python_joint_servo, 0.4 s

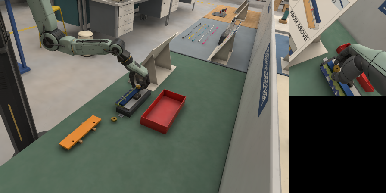R joints 34 6 92 7 -62 -10, 554 -266 75, 0 1 -100, 91 -41 0, 30, tips 20 31 149, 31 80 150, 8 81 150, -13 48 79. Torso joints 825. Base. Camera 118 -1179 712, 38 72 -57, 91 -41 10
arm.servo_j([0.587, 0.109, 1.614, 0.119, -1.089, -0.183])
arm.gripper.move(0.030)
arm.move_thumb(0.020, 0.031, 0.149)
arm.move_index(0.031, 0.080, 0.150)
arm.move_middle(0.008, 0.081, 0.150)
arm.move_ring(-0.013, 0.048, 0.079)
torso.move(0.825)
base.move(0.000, 0.000, 0.000)

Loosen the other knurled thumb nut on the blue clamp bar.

arm.servo_j([0.455, 0.107, 1.619, -0.266, -1.140, 0.454])
arm.move_thumb(0.019, 0.032, 0.149)
arm.move_ring(-0.013, 0.048, 0.080)
